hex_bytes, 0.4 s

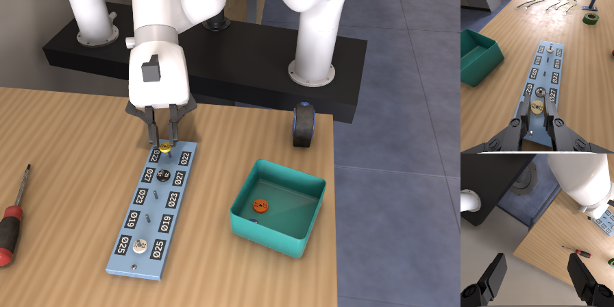R -295 237 695, 3 100 -1, 47 -2 -88, 89. L -128 490 475, 7 60 -80, -100 0 -9, 21. Camera 565, -2 76 66, 100 3 0

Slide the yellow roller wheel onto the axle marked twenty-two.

8027FF80080080080000076E7EF80E800800800E74
